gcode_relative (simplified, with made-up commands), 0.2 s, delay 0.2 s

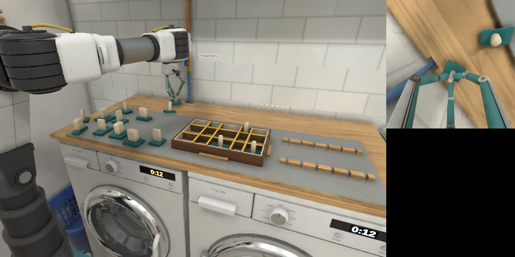R 804 -108 61, 35 3 -93, -44 89 -14, 12, tips 0 -11 198, 11 6 198, -11 7 198. Base. Camera -273 -678 427, 83 36 -43, 39 -92 -2

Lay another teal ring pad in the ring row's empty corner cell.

G91 G1 X-38.4 Y-23.4 Z21.1 A0.0 B0.0 C-2.6 S0.0
